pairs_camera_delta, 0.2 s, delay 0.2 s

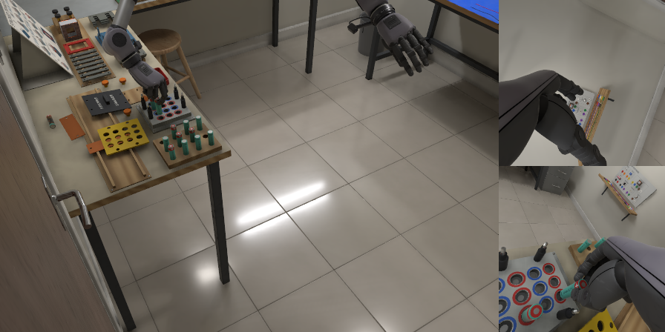R -310 -226 1528, 2 74 68, 90 28 -33, 10, tips 15 34 124, 21 59 124, 5 59 125, -12 43 56, -28 40 51. L 417 -264 1198, 54 79 28, 4 -35 93, 96, tips 15 12 123, 26 -105 124, 5 -106 125, -16 -106 122, -40 -102 103. Base. Camera 1778, -2 -73 -69

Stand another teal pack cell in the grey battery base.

R: position x=+1 y=+15 z=+14 rotation rx=-0.6 ry=-0.2 rz=+0.2 grip=-10 thumb thumb_x=+2 thumb_y=+18 thumb_z=-7 index index_x=-1 index_y=-8 index_z=-3 middle middle_x=+0 middle_y=-11 middle_z=-5 ring ring_x=+0 ring_y=+0 ring_z=+0 little little_x=+0 little_y=+0 little_z=+0 | L: position x=+0 y=+0 z=+0 | base forward=+0 left=+0 turn_left=+0.0
